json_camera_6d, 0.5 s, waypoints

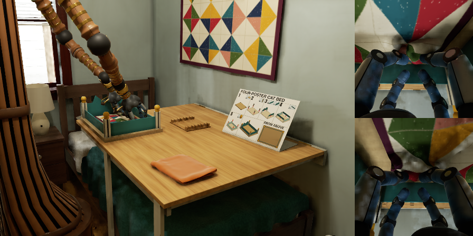R -242 5 1980, 41 76 50, 14 -60 79, 34, tips 0 -28 177, 27 1 176, 0 25 176, -26 0 176. L -367 -54 2169, 41 76 51, -90 25 34, 37, tips 0 30 177, 27 -1 176, 0 -27 176, -26 1 176. Base. Camera 645, 2 -96 -29
{"right": {"position": [-0.242, 0.005, 1.980], "rotation": [-0.903, 0.251, 0.349, 0.140, -0.597, 0.790], "gripper": 0.034, "thumb": [0.000, -0.028, 0.177], "index": [0.027, 0.001, 0.176], "middle": [0.000, 0.025, 0.176], "ring": [-0.026, 0.000, 0.176]}, "left": {"position": [-0.367, -0.054, 2.169], "rotation": [-0.131, 0.602, -0.788, -0.904, 0.254, 0.345], "gripper": 0.037, "thumb": [0.000, 0.030, 0.177], "index": [0.027, -0.001, 0.176], "middle": [0.000, -0.027, 0.176], "ring": [-0.026, 0.001, 0.176]}, "base": [0.000, 0.000, 0.000]}

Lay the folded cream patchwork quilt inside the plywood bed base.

{"right": {"position": [-0.238, 0.005, 1.976], "rotation": [-0.903, 0.250, 0.349, 0.140, -0.597, 0.790], "gripper": 0.062, "thumb": [0.000, -0.041, 0.179], "index": [0.041, 0.000, 0.179], "middle": [0.000, 0.041, 0.179], "ring": [-0.041, 0.000, 0.179]}, "left": {"position": [-0.368, -0.057, 2.173], "rotation": [-0.132, 0.602, -0.787, -0.904, 0.253, 0.345], "gripper": 0.063, "thumb": [0.000, 0.041, 0.179], "index": [0.041, 0.000, 0.179], "middle": [0.000, -0.042, 0.180], "ring": [-0.041, 0.000, 0.179]}, "base": [0.000, 0.000, 0.000]}
